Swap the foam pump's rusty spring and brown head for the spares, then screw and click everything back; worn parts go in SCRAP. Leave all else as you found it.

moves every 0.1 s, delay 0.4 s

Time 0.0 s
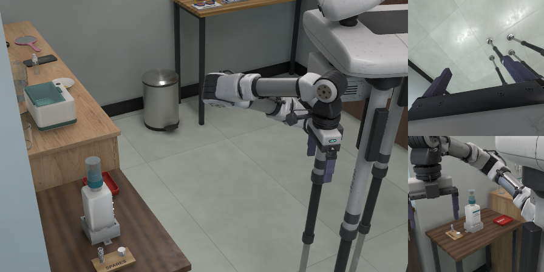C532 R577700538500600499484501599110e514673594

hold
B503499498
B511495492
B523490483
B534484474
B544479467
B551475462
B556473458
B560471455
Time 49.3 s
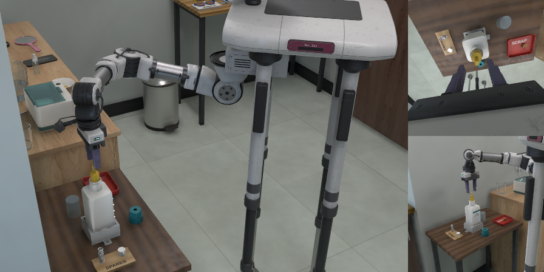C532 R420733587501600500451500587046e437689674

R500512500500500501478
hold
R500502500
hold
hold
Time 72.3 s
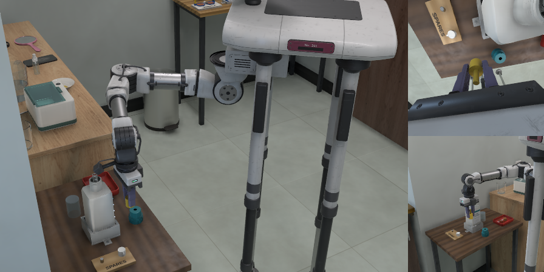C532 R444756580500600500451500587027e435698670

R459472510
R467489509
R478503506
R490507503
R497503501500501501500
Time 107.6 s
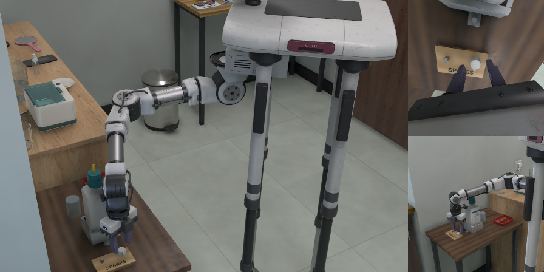C532 R440794559500600500563500578044e439717647

hold
R500500500500500500460
R500500500500500500460
R500500500500500500460
R500500500500500500460
hold
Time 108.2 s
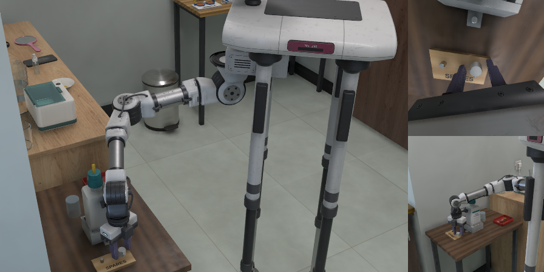C532 R440796559500600500563500578044e439719647

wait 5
R500495500
R500487500500498500500
R499470500500493500500
R498454502500487500500
R497442504500480500500
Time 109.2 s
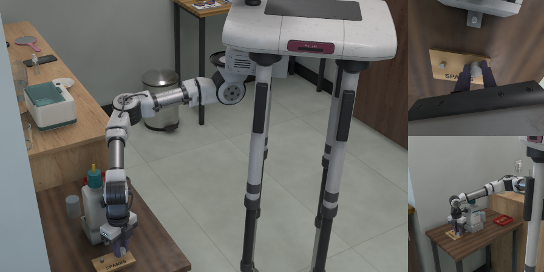C532 R440795559500600500563500578023e439718647

R495438507501475499500
R492437509501472499500e498474512
R490438513501471500500
R487440517500470500500
R484442521500469500500
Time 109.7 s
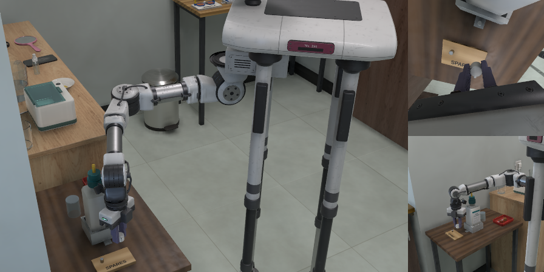C532 R439771560500600500539500592023e438706650

R480445526501470500500
R477449530501471500500
R474458535501474499500
R472469538500477499500
R477487531500483500500
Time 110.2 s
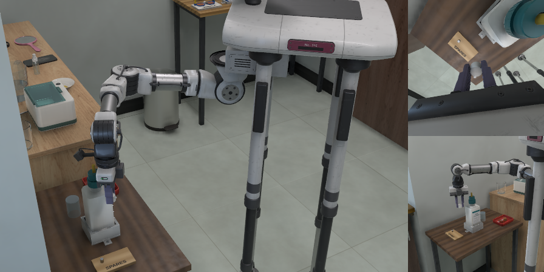C532 R431740570499600500486500599023e437692660

R485503521501490500500
R493508510501495500500
hold
hold
hold
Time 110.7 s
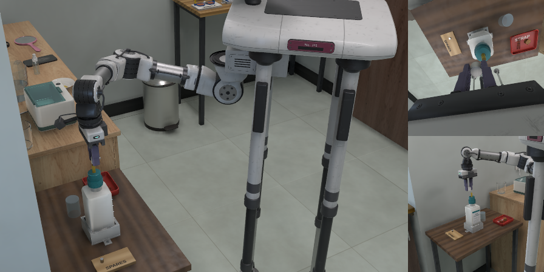C532 R420727586500600499453501588023e437689673

R499504499
R499508500
R499509500
R500507500
R500507500
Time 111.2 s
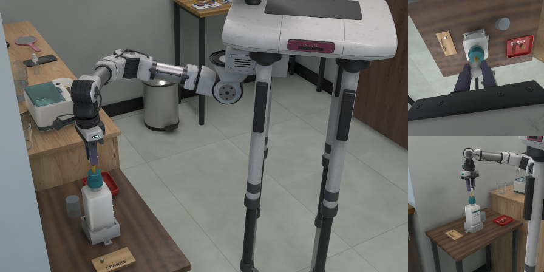C532 R419729587500600500451500587023e437689673

R500508500
R499510500
R499513500
R500515500
R500517500
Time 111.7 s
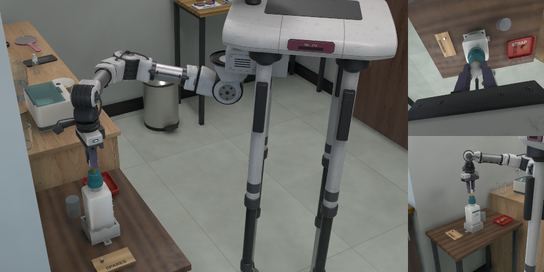C532 R419733587500600500451500587023e436691674

R499514500
hold
hold
R500506500
R500499500
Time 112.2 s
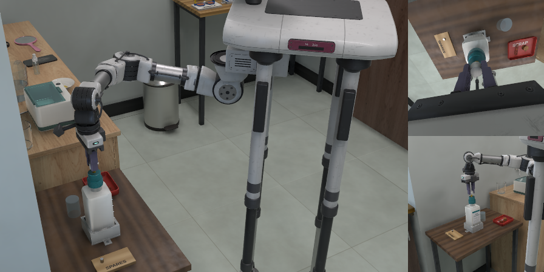C532 R419735587500600499451500587023e436692674

R500498500
hold
R501498500
hold
R500498500500500500519
hold
